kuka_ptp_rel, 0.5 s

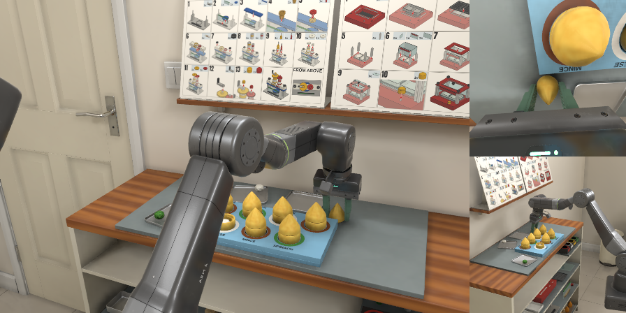R joints 21 51 45 2 73 -10, 693 -308 850, 20 -4 -98, 21 98 0, 41. Torso joints 266. Base. Camera -307 -278 1385, 91 22 -35, 22 -98 -4

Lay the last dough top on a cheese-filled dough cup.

PTP_REL {A1 -0.90, A2 -5.57, A3 -0.80, A4 -0.19, A5 6.46, A6 1.12}
GRIP(38.1)
